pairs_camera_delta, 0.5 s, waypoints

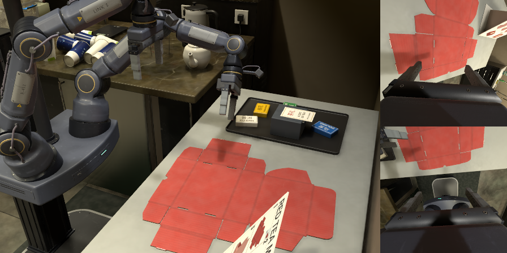R -116 -166 1102, 3 86 51, -42 47 -77, 110. L 121 -41 1288, -14 99 -8, -31 -12 -94, 110. Base. Camera 796, -3 -86 -51

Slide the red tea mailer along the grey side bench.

R: position x=-1 y=+0 z=+0 rotation rx=+0.0 ry=+0.0 rz=+0.0 | L: position x=-14 y=+82 z=-32 rotation rx=+2.6 ry=+0.2 rz=+2.0 | base forward=+0 left=-1 turn_left=+0.0
